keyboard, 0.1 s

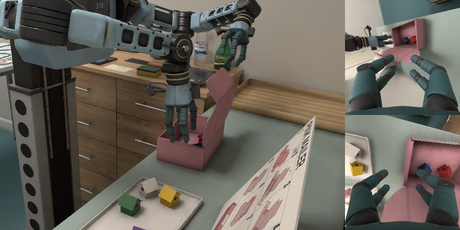R 50 400 840, 16 99 -5, 29 0 96, 57, tips 18 -37 131, 19 37 131, -19 38 131, -19 -37 131. L 202 263 1125, -32 64 -70, 42 76 51, 33, tips 18 24 131, 19 -25 131, -19 -24 131, -19 24 131. Base. Camera 1313, 2 39 92, 100 -5 0

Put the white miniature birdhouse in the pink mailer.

R> a15 f1 s23 q2 j1 x1
